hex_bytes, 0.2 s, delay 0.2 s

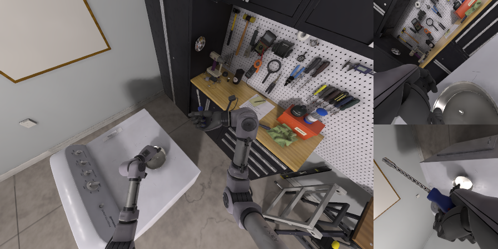R 9 432 303, -94 -33 5, -31 94 16, 0, tips 19 63 106, 21 39 65, 5 38 65, -11 33 58, -27 36 53. L -214 825 249, 0 96 29, -64 23 -73, 17, tips 15 -24 108, 23 -69 110, 5 -43 74, -11 -40 66, -27 -38 59. Base. Head 0 60. Camera 1825, 0 87 50, 100 0 0

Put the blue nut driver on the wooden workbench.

800800800800800800FEC8008008008008008008008008008008008008008008007D47CE701800800800D11800800800800800800800800800800800800800800800800800800800800
